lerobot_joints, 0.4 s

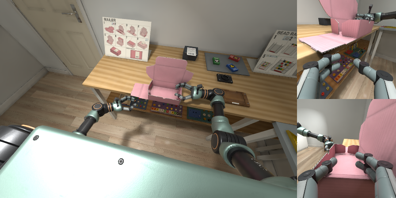R joints 31 8 51 92 -95 -15, 564 -77 76, -1 100 -7, 99 2 12, 41, tips 0 -30 145, 12 28 147, -12 28 146. L joints -12 25 87 111 -55 -10, 470 208 -25, 57 -80 -20, -82 -58 0, 29, tips 0 24 144, 12 -22 146, -12 -22 146. Torso joints 671. Base. Head 13 57. Camera 116 17 619, 53 12 -84, 22 -97 0
{"right_j1.pos": 31.2, "right_j2.pos": 7.8, "right_j3.pos": 50.5, "right_j4.pos": 92.2, "right_j5.pos": -94.9, "right_j6.pos": -15.1, "right_grip.pos": 33, "right_thumb_x.pos": 0.0, "right_thumb_y.pos": -30.1, "right_thumb_z.pos": 145.4, "right_index_x.pos": 11.5, "right_index_y.pos": 28.5, "right_index_z.pos": 146.8, "right_middle_x.pos": -11.5, "right_middle_y.pos": 28.3, "right_middle_z.pos": 145.8, "left_j1.pos": -11.8, "left_j2.pos": 25.1, "left_j3.pos": 86.6, "left_j4.pos": 111.3, "left_j5.pos": -54.5, "left_j6.pos": -9.8, "left_grip.pos": 23, "left_thumb_x.pos": 0.0, "left_thumb_y.pos": 24.1, "left_thumb_z.pos": 144.1, "left_index_x.pos": 11.5, "left_index_y.pos": -21.5, "left_index_z.pos": 145.6, "left_middle_x.pos": -11.5, "left_middle_y.pos": -21.9, "left_middle_z.pos": 145.8, "t1.pos": 671.0, "forward.pos": 0.0, "left.pos": 0.0, "turn_left.pos": 0.0, "pan.pos": 13.0, "tilt.pos": 57.3}

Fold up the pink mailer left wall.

{"right_j1.pos": 31.5, "right_j2.pos": 7.8, "right_j3.pos": 47.4, "right_j4.pos": 92.4, "right_j5.pos": -95.0, "right_j6.pos": -18.1, "right_grip.pos": 35, "right_thumb_x.pos": 0.0, "right_thumb_y.pos": -32.1, "right_thumb_z.pos": 145.7, "right_index_x.pos": 11.5, "right_index_y.pos": 28.4, "right_index_z.pos": 146.7, "right_middle_x.pos": -11.5, "right_middle_y.pos": 28.8, "right_middle_z.pos": 146.8, "left_j1.pos": -10.4, "left_j2.pos": 28.9, "left_j3.pos": 92.8, "left_j4.pos": 107.6, "left_j5.pos": -55.0, "left_j6.pos": -2.1, "left_grip.pos": 28, "left_thumb_x.pos": 0.0, "left_thumb_y.pos": 27.0, "left_thumb_z.pos": 145.2, "left_index_x.pos": 11.5, "left_index_y.pos": -26.4, "left_index_z.pos": 146.5, "left_middle_x.pos": -11.5, "left_middle_y.pos": -25.7, "left_middle_z.pos": 146.6, "t1.pos": 670.1, "forward.pos": 0.0, "left.pos": 0.0, "turn_left.pos": 0.0, "pan.pos": 13.0, "tilt.pos": 57.3}
